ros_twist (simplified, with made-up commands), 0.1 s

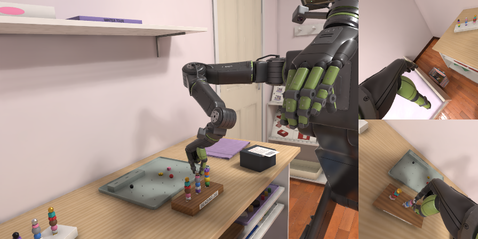R 414 -256 115, 0 0 -100, 33 -94 0, 5, tips 15 31 125, 16 58 127, 7 44 71, -10 41 63, -21 41 57. L 509 228 403, 0 0 -100, -100 0 0, 96, tips 15 12 123, 21 -106 124, 4 -106 125, -13 -107 122, -28 -104 102. Base. Camera 933 502 511, -51 -83 -22, -84 53 -7

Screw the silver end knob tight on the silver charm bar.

right_twist: {linear: {x: 0.000, y: 0.000, z: 0.000}, angular: {x: 0.00, y: 0.00, z: 0.00}}
right_gripper: {position: 0.009}
right_thumb: {thumb_x: -0.037, thumb_y: 0.006, thumb_z: 0.005}
right_index: {index_x: 0.047, index_y: -0.004, index_z: 0.008}
right_middle: {middle_x: 0.000, middle_y: 0.000, middle_z: 0.000}
right_ring: {ring_x: 0.000, ring_y: 0.000, ring_z: 0.000}
right_little: {little_x: 0.000, little_y: 0.000, little_z: 0.000}
left_twist: {linear: {x: 0.000, y: 0.000, z: 0.000}, angular: {x: 0.00, y: 0.00, z: 0.00}}
left_gripper: {position: 0.096}
left_thumb: {thumb_x: 0.000, thumb_y: 0.000, thumb_z: 0.000}
left_index: {index_x: 0.000, index_y: 0.000, index_z: 0.000}
left_middle: {middle_x: 0.000, middle_y: 0.000, middle_z: 0.000}
left_ring: {ring_x: 0.000, ring_y: 0.000, ring_z: 0.000}
left_little: {little_x: 0.000, little_y: 0.000, little_z: 0.000}
cmd_vel: {linear: {x: 0.000, y: 0.000}, angular: {z: 0.00}}
